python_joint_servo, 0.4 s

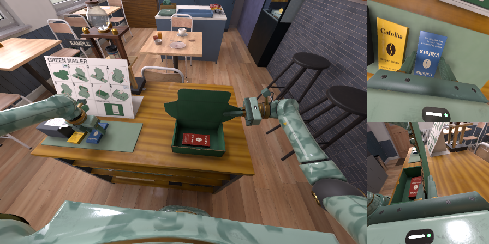R joints 36 31 -20 82 137 -93 -53, 516 -143 951, 4 97 -24, 99 -2 10, 2. L joints 60 76 -75 95 96 -74 43, 439 476 826, 12 1 -99, 2 -100 -1, 56. Torso joints 319. Base. Head 6 53. Camera 147 8 1347, 60 6 -80, 10 -100 0
right.servo_j([0.633, 0.535, -0.348, 1.433, 2.394, -1.625, -0.931])
right.gripper.move(0.002)
left.servo_j([1.042, 1.328, -1.306, 1.660, 1.683, -1.297, 0.750])
left.gripper.move(0.056)
torso.move(0.319)
base.move(0.000, 0.000, 0.000)
head.move(0.099, 0.920)

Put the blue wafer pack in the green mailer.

right.servo_j([0.630, 0.536, -0.347, 1.429, 2.395, -1.627, -0.932])
right.gripper.move(0.000)
left.servo_j([1.079, 1.352, -1.285, 1.722, 1.722, -1.374, 0.778])
left.gripper.move(0.054)
